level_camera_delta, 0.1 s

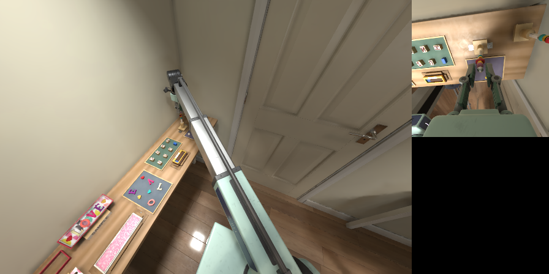R -178 570 771, 0 100 0, 48 0 87, 22. Camera 1569, 0 74 67, 100 0 0

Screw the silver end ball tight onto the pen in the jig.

R500496500
